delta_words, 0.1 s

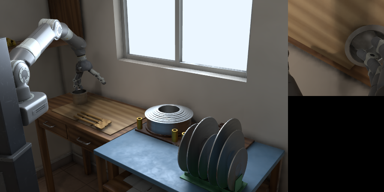R -393 584 1883, 16 99 -4, -95 17 26, 148, tips 0 -112 163, 30 84 178, 0 59 178, -30 85 178. Base. Camera 721, -1 34 94, 100 4 0

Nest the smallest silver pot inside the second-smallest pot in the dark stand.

R right 0t500500500i500497500m500500500r500495500 B500500500
